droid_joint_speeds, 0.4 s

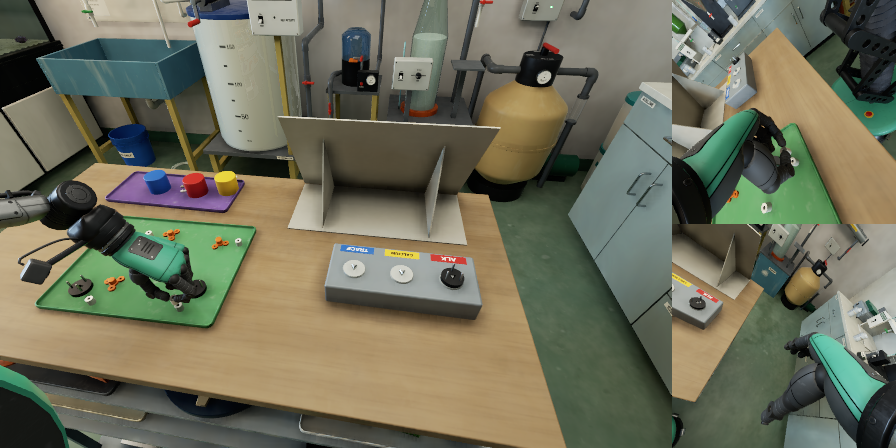R joints 36 112 -26 137 85 -54 43, 381 -321 257, -1 0 -100, 100 0 -1, 96, tips 15 -12 123, 21 106 124, 4 106 125, -13 107 122, -28 104 102. L joints 10 95 -35 98 132 -58 -94, 343 408 48, -1 2 -100, -20 98 2, 2, tips 17 -34 107, 18 -57 108, 6 -44 68, -10 -40 61, -21 -40 55. Torso joints 327. Base. Head 17 39. Camera 103 25 531, 71 23 -67, 30 -96 -1

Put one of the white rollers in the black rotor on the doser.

[0.00, 0.00, 0.00, 0.00, 0.00, 0.00, 0.00, 0.00, 0.000, 0.000, 0.000, 0.000, 0.000, 0.000, 0.000, 0.000, 0.000, 0.000, 0.000, 0.000, 0.000, 0.000, 0.000, 0.29, -0.55, 0.25, 0.31, -0.84, -0.20, 1.01, 1.00, 0.000, 0.000, 0.000, 0.000, 0.000, 0.000, 0.000, 0.000, -0.008, 0.000, -0.002, -0.008, -0.002, -0.003, -0.006, 0.000, 0.000, 0.000, 0.000, 0.00, 0.00]
